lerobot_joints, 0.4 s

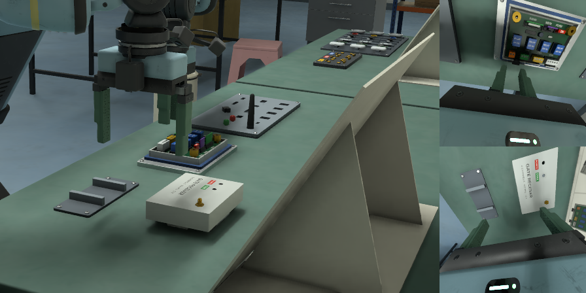R joints 133 39 -96 78 -82 92 -54, 610 -268 114, 1 0 -100, 100 5 1, 109. L joints 137 19 -106 100 -78 76 80, 483 40 60, 0 -1 -100, 2 -100 1, 27. Torso joints 325. Base. Camera 1104 -1095 412, -39 87 -30, 90 43 5
{"right_j1.pos": 133.2, "right_j2.pos": 39.0, "right_j3.pos": -95.9, "right_j4.pos": 78.3, "right_j5.pos": -82.4, "right_j6.pos": 91.9, "right_j7.pos": -53.8, "right_grip.pos": 99, "left_j1.pos": 137.1, "left_j2.pos": 18.5, "left_j3.pos": -105.8, "left_j4.pos": 100.3, "left_j5.pos": -78.0, "left_j6.pos": 76.5, "left_j7.pos": 79.8, "left_grip.pos": 24, "t1.pos": 324.7, "forward.pos": 0.0, "left.pos": 0.0, "turn_left.pos": 0.0}

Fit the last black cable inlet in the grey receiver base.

{"right_j1.pos": 133.0, "right_j2.pos": 38.9, "right_j3.pos": -96.0, "right_j4.pos": 78.3, "right_j5.pos": -82.5, "right_j6.pos": 91.9, "right_j7.pos": -53.8, "right_grip.pos": 99, "left_j1.pos": 138.5, "left_j2.pos": 24.2, "left_j3.pos": -104.4, "left_j4.pos": 103.3, "left_j5.pos": -77.2, "left_j6.pos": 78.9, "left_j7.pos": 57.6, "left_grip.pos": 24, "t1.pos": 325.6, "forward.pos": -0.2, "left.pos": 0.2, "turn_left.pos": 0.0}
